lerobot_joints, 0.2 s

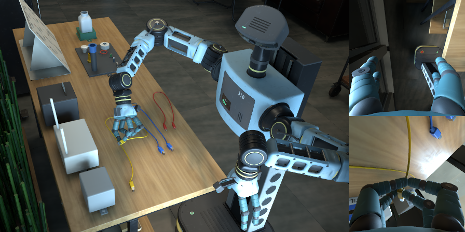R joints 108 57 -119 106 129 -45 -96, 486 -119 908, 9 65 -76, -58 65 49, 0, tips 19 -4 109, 19 8 109, -19 -4 123, -19 -25 132. L joints 20 109 1 121 -64 98 -60, 342 370 1041, 0 0 -100, 0 -100 0, 112, tips 19 66 131, 19 -66 131, -19 -66 131, -19 66 131. Torso joints 625. Base. Camera 817 835 1863, -37 -68 -64, -90 42 7
{"right_j1.pos": 108.0, "right_j2.pos": 56.8, "right_j3.pos": -118.7, "right_j4.pos": 105.6, "right_j5.pos": 129.4, "right_j6.pos": -44.6, "right_j7.pos": -96.1, "right_grip.pos": 0, "right_thumb_x.pos": 18.6, "right_thumb_y.pos": -4.2, "right_thumb_z.pos": 109.4, "right_index_x.pos": 18.6, "right_index_y.pos": 8.0, "right_index_z.pos": 109.3, "right_middle_x.pos": -18.6, "right_middle_y.pos": -3.7, "right_middle_z.pos": 122.8, "right_ring_x.pos": -18.6, "right_ring_y.pos": -25.4, "right_ring_z.pos": 131.7, "left_j1.pos": 19.7, "left_j2.pos": 108.6, "left_j3.pos": 0.6, "left_j4.pos": 120.9, "left_j5.pos": -63.8, "left_j6.pos": 98.2, "left_j7.pos": -60.4, "left_grip.pos": 100, "left_thumb_x.pos": 18.6, "left_thumb_y.pos": 66.1, "left_thumb_z.pos": 131.1, "left_index_x.pos": 18.6, "left_index_y.pos": -66.1, "left_index_z.pos": 131.0, "left_middle_x.pos": -18.6, "left_middle_y.pos": -66.1, "left_middle_z.pos": 131.0, "left_ring_x.pos": -18.6, "left_ring_y.pos": 66.1, "left_ring_z.pos": 131.0, "t1.pos": 625.4, "forward.pos": 0.0, "left.pos": 0.0, "turn_left.pos": 0.0}

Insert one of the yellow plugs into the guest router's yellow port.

{"right_j1.pos": 103.8, "right_j2.pos": 63.1, "right_j3.pos": -116.0, "right_j4.pos": 103.2, "right_j5.pos": 137.9, "right_j6.pos": -47.0, "right_j7.pos": -98.5, "right_grip.pos": 0, "right_thumb_x.pos": 18.6, "right_thumb_y.pos": -2.1, "right_thumb_z.pos": 107.7, "right_index_x.pos": 18.6, "right_index_y.pos": 5.0, "right_index_z.pos": 107.1, "right_middle_x.pos": -18.6, "right_middle_y.pos": -12.1, "right_middle_z.pos": 117.8, "right_ring_x.pos": -18.6, "right_ring_y.pos": -6.0, "right_ring_z.pos": 125.6, "left_j1.pos": 19.7, "left_j2.pos": 108.6, "left_j3.pos": 0.7, "left_j4.pos": 120.9, "left_j5.pos": -63.8, "left_j6.pos": 98.2, "left_j7.pos": -60.3, "left_grip.pos": 100, "left_thumb_x.pos": 18.6, "left_thumb_y.pos": 66.1, "left_thumb_z.pos": 131.1, "left_index_x.pos": 18.6, "left_index_y.pos": -66.1, "left_index_z.pos": 131.0, "left_middle_x.pos": -18.6, "left_middle_y.pos": -66.1, "left_middle_z.pos": 131.0, "left_ring_x.pos": -18.6, "left_ring_y.pos": 66.1, "left_ring_z.pos": 131.0, "t1.pos": 625.4, "forward.pos": 0.0, "left.pos": 0.0, "turn_left.pos": 0.0}
